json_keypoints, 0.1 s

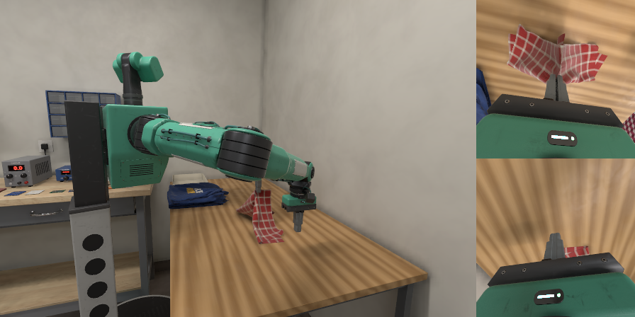R 495 -506 111, 0 0 -100, -95 30 0, 0. L 542 -218 171, 1 1 -100, -29 -96 -1, 2. Base. Camera -98 -1018 477, 54 83 -15, 84 -55 1
{"right": {"points": [494.9, -506.8, 231.3, 504.2, -509.4, 111.2, 485.1, -503.4, 111.3]}, "left": {"points": [541.3, -218.6, 291.4, 538.8, -228.4, 171.3, 545.1, -207.2, 171.4]}, "base": [0.0, 0.0, 0.000]}

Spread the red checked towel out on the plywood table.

{"right": {"points": [494.8, -506.7, 231.0, 504.1, -509.3, 110.9, 485.0, -503.3, 111.0]}, "left": {"points": [540.9, -216.7, 322.3, 538.6, -225.4, 202.2, 544.3, -206.2, 202.4]}, "base": [0.2, -0.1, 0.000]}
